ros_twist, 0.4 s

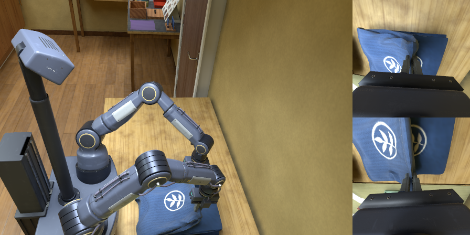R 516 -101 168, -14 0 -99, 99 1 -14, 7. L 514 66 168, -14 0 -99, 99 1 -14, 7. Base. Camera 250 -688 1206, 16 74 -65, 99 -13 9

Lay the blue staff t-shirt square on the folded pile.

right_twist: {linear: {x: 0.075, y: 0.002, z: -0.074}, angular: {x: 0.01, y: 0.08, z: 0.01}}
right_gripper: {position: 0.004}
left_twist: {linear: {x: 0.075, y: 0.001, z: -0.072}, angular: {x: 0.01, y: 0.09, z: 0.01}}
left_gripper: {position: 0.004}
cmd_vel: {linear: {x: 0.000, y: 0.000}, angular: {z: 0.000}}
